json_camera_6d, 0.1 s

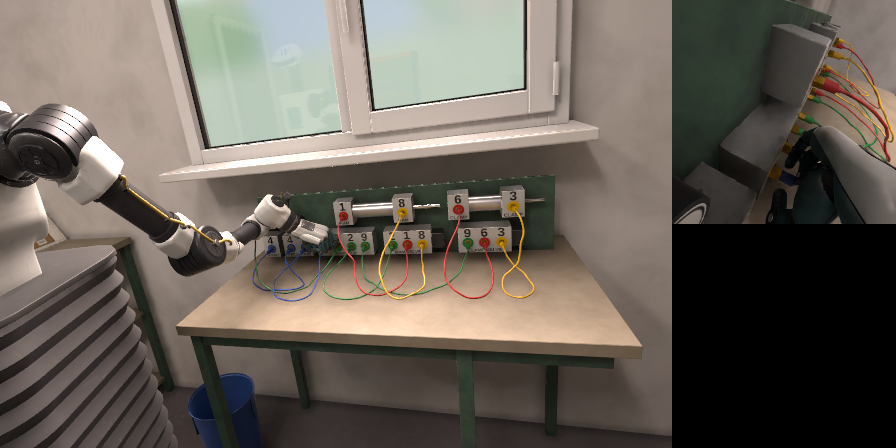R -38 87 1225, 25 77 59, 96 -12 -26, 14, tips 17 25 107, 18 67 107, 7 43 70, -10 41 60, -21 39 56. Base. Camera 478, -14 -95 -29
{"arm": {"position": [-0.038, 0.087, 1.225], "rotation": [0.128, -0.630, 0.766, 0.959, -0.117, -0.257], "gripper": 0.014, "thumb": [0.017, 0.025, 0.107], "index": [0.018, 0.067, 0.107], "middle": [0.007, 0.043, 0.070], "ring": [-0.010, 0.041, 0.060], "little": [-0.021, 0.039, 0.056]}, "base": [0.000, 0.000, 0.000]}

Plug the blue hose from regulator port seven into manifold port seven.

{"arm": {"position": [-0.038, 0.085, 1.219], "rotation": [0.130, -0.629, 0.766, 0.960, -0.114, -0.257], "gripper": 0.016, "thumb": [0.018, 0.025, 0.106], "index": [0.016, 0.071, 0.107], "middle": [0.006, 0.044, 0.074], "ring": [-0.010, 0.040, 0.065], "little": [-0.021, 0.039, 0.058]}, "base": [0.000, 0.000, 0.000]}
